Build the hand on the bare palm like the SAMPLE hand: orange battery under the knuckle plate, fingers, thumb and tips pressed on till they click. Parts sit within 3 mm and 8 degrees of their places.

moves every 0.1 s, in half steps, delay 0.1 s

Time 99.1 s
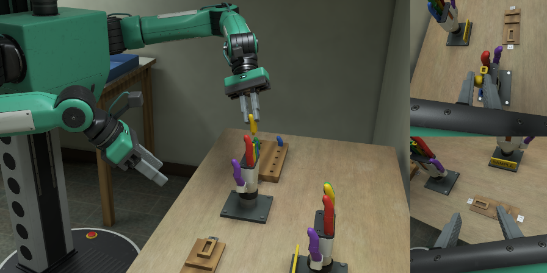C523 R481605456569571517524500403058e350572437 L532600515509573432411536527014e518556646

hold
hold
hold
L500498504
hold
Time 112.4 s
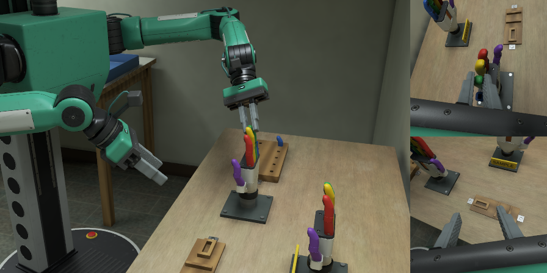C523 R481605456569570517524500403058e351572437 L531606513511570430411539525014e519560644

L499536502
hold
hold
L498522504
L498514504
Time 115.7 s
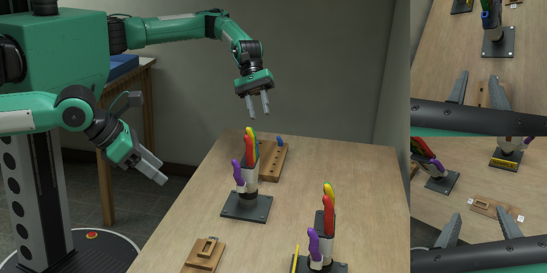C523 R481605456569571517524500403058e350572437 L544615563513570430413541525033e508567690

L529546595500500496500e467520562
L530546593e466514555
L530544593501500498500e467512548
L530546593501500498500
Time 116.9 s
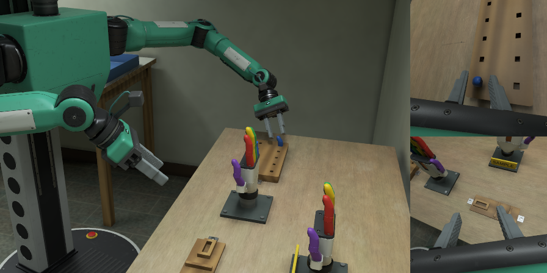C523 R482605456569571517524500403058e351572437 L565648601516569429414545525033e498580706

hold
L498498499
hold
hold
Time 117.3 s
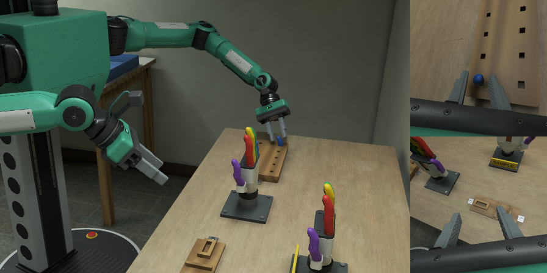C523 R481605456569571517524500403058e351572437 L565650601516569429414545525033e498580706

hold
hold
L496496498
hold
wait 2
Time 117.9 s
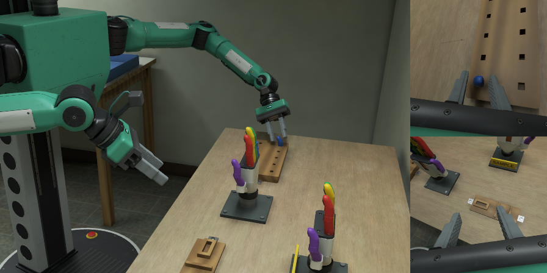C523 R482605456569571517524500403058e351572437 L565650601516569429414545525033e498580706

L497498501501500498466
hold
L498498499500500500500
hold
L499490502
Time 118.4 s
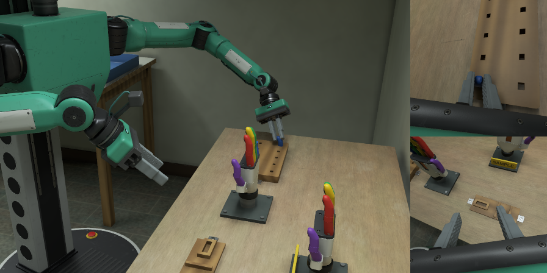C523 R482605456569571517524500403058e351572437 L565650601516569430414545525013e498580706

L499470502
L498442499
L496416495e495472509
L491404486e501466503
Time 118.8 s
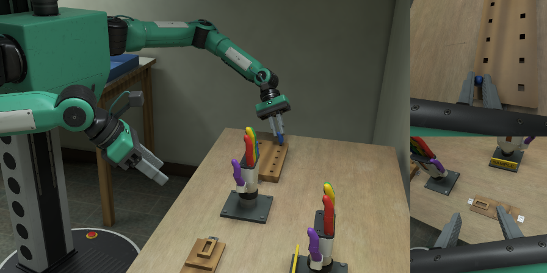C523 R482605456569571517524500403058e351572437 L565641601516569430414545525013e497576708

L483406464
L475422441
L467442421
L462460410
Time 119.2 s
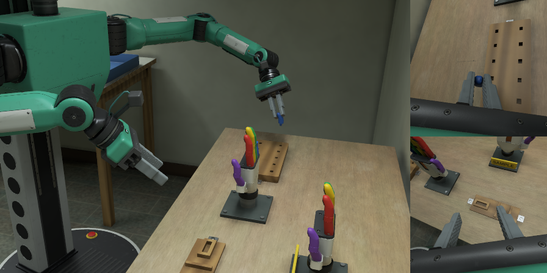C523 R481605456569571517524500403058e351572437 L561622589516569430414545525013e500571704

L460468404
Re503500499 L460470404e538482441
L460472404e538476434
Re504502500 L458470405e536478433
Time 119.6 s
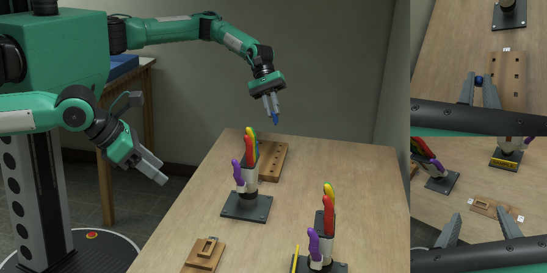C523 R482605456569571517524500403058e351573437 L553617571516569430414545525013e507567693

L458470405
L460470406
L460474406
L460470404e526478417
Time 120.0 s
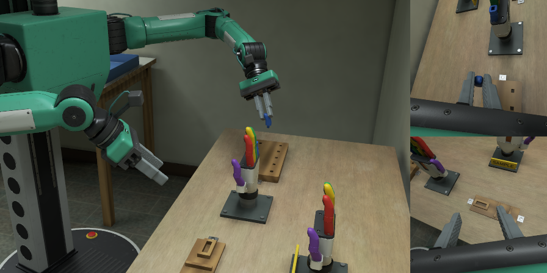C523 R481605456569571517524500403058e351572437 L543610548516569430414545525013e514563677

L461470407e522476416
L464472415e517482421
L470478434e512486436
L479484455
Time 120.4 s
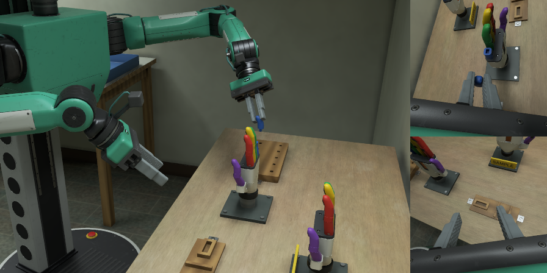C523 R481605456569571517524500403058e351572437 L537606531516570430414545526013e517559661

L490492481498500499500
hold
hold
L498498504
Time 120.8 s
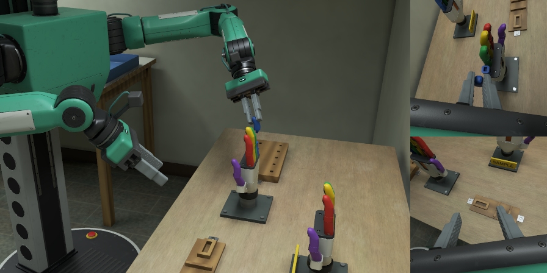C523 R481605456569571517524500403058e351572437 L535604527516569430415546525013e518558658

hold
hold
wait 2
L494500486500498500500
L491502470499498497500
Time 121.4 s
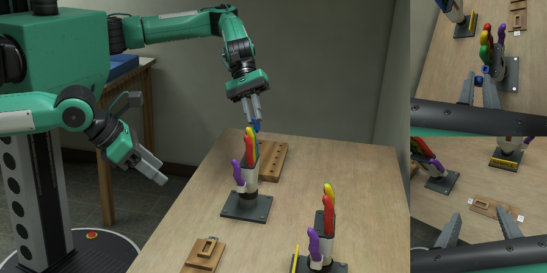C523 R481605456569571517524500403058e350572437 L535604526516569430415546525013e518558657

L489506465499498497500
L491508470499498497500
L493506483
L496504495
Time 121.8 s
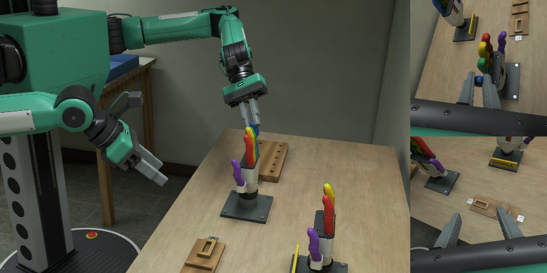C523 R481605456569571517524500403058e351572437 L533606519518569430415547524013e518559651

L497506501
L498510504
L499510502
L499508502
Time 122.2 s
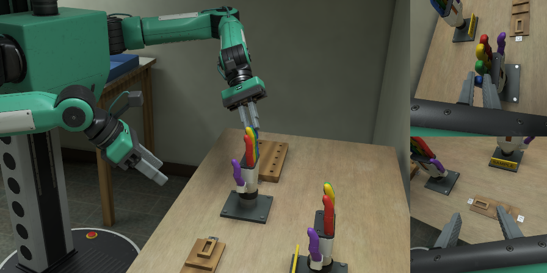C523 R481605456569571517524500403058e350572437 L533608519518569430415547524013e519560650

L499508502
hold
hold
L499514502
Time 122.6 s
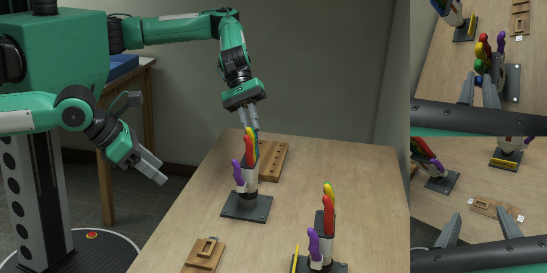C523 R481605456569571517524500403058e351572437 L533608519519568429415548524013e519560650

L498522504
L498526504
L498530504
L499532502
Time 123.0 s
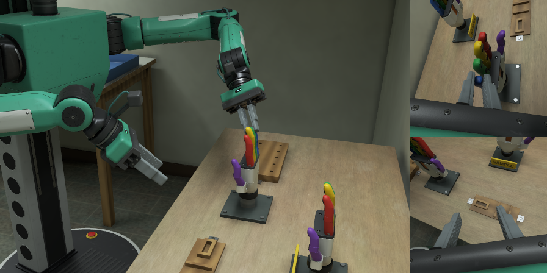C523 R481605456569570517524500403058e351572437 L532609519519567428416549523013e519561651

L499536502
hold
hold
L499522502e500498491
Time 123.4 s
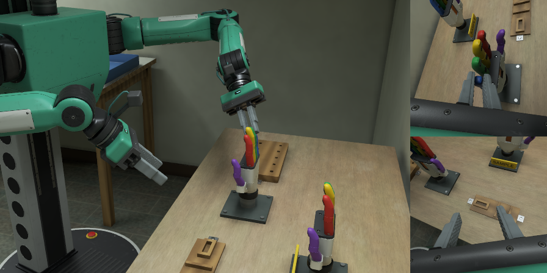C523 R481605456569570517524500403058e351572437 L532610519520567428416549523013e519562651

L499514502
L499504502
L498496504
L498494504
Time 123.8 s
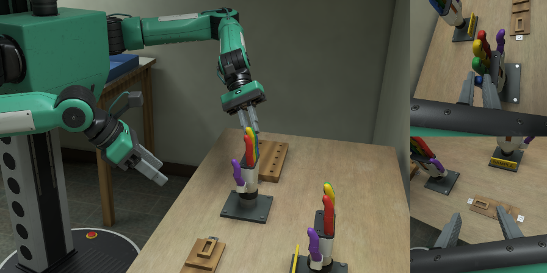C523 R482605456569571517524500403058e351573437 L533610519518568429415547524013e519560650

hold
hold
hold
L498498504
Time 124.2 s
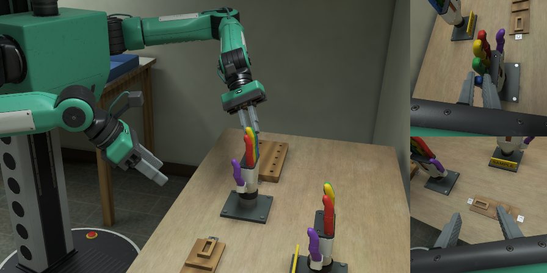C523 R481605456569571517524500403058e350572437 L533610519518569430415547524013e519560650

hold
hold
hold
L498498504500500500520
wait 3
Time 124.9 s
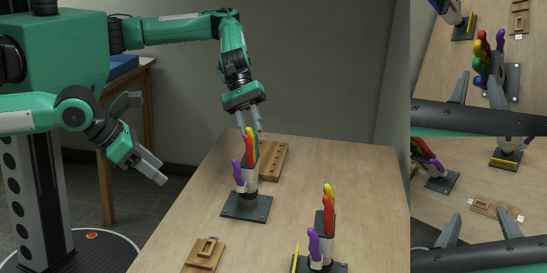C523 R481605456569571517524500403058e350572437 L532610519518569430415547524033e519560650

L498498504
L495484513
L492466528
L488454548499494506500
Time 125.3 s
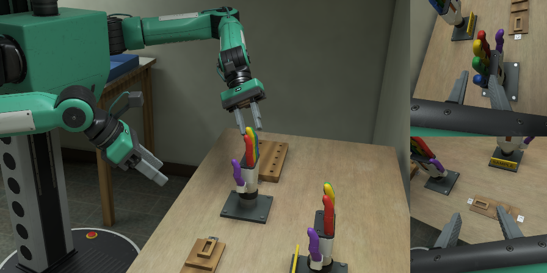C523 R481605456569571517524500403058e351572437 L532607522518569430415547524033e518559653

L486450565497488514500
L488456573495480527500
L493466573494472537500
L493474573493466544500e484500564
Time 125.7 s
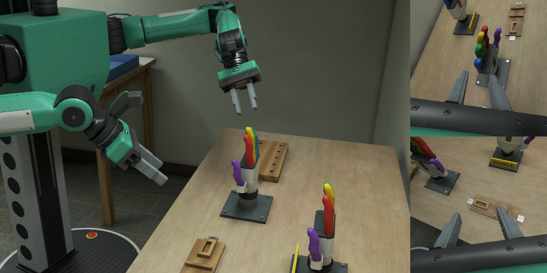C523 R481605456569571517524500403058e350572437 L530597538515570430404527506033e516557668

L494476574493466544500e480498567
L494478567495470538500
L493482551496478529500
L497490528498488517500
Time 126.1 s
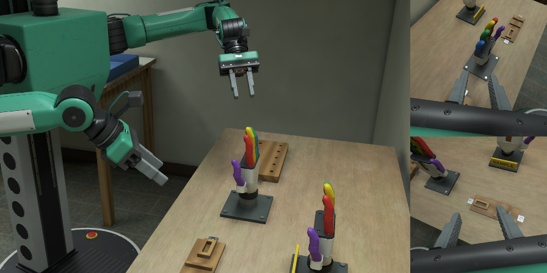C523 R481605456569571517524500403058e351572437 L529593550512571430401503487033e512557681

L499496511499496506500
hold
hold
hold
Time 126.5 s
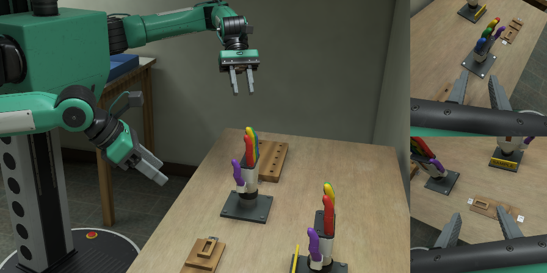C523 R481605456569571517524500403058e351572437 L529593551511571430401500485033e511557682

hold
hold
hold
hold
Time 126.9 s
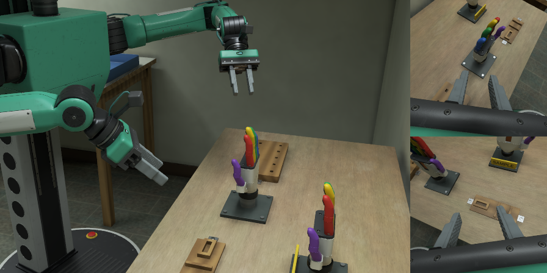C523 R481605456569571517524500403058e351572437 L529593551511571430401500485033e511557682

hold
hold
hold
hold
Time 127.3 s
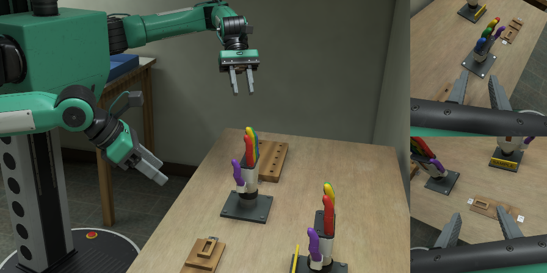C523 R481605456569571517524500403058e351572437 L529593551511571430401500485033e511557682

done
